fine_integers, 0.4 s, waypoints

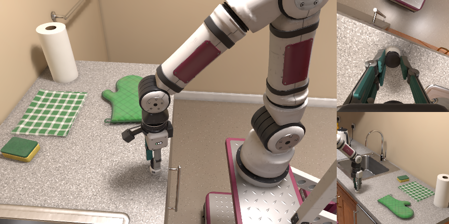R 647 74 57, 0 0 -100, -36 93 0, 28. Camera 589 527 664, 4 -74 -67, -100 -6 2
64662,7446,5684,-5699,30846,26,2837

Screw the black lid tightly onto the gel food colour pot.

64463,7419,5684,-5640,30923,9,5156
